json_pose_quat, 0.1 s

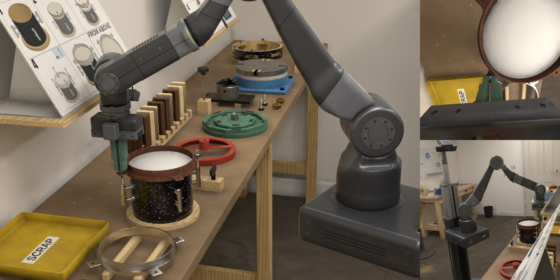R 526 328 994, 0 0 -100, -93 -38 0, 4. Base. Camera -594 1350 1618, 60 -72 -36, -78 -63 -3
{"arm": {"position": [0.526, 0.328, 0.994], "rotation": [0.003, 0.830, -0.558, -0.001], "gripper": 0.004}, "base": [0.000, 0.000, 0.000]}

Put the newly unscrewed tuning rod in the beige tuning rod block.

{"arm": {"rotation": [-0.003, 0.873, -0.488, 0.001], "gripper": 0.000}}
